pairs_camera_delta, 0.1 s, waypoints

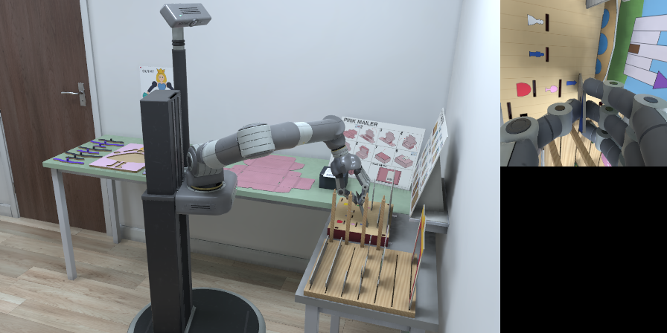R 405 116 1742, 40 90 15, 87 -32 -38, 0, tips 0 -13 175, 30 8 176, 0 8 178, -30 7 178. Base. Camera 858, 0 -94 -35

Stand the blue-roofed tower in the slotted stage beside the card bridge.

position x=+30 y=+0 z=-11 rotation rx=+4.5 ry=-4.5 rz=+12.0 grip=+1 thumb thumb_x=+0 thumb_y=+17 thumb_z=-8 index index_x=+0 index_y=-7 index_z=-3 middle middle_x=+0 middle_y=-13 middle_z=-6 ring ring_x=+0 ring_y=-8 ring_z=-3 | base forward=+0 left=+0 turn_left=+0.0
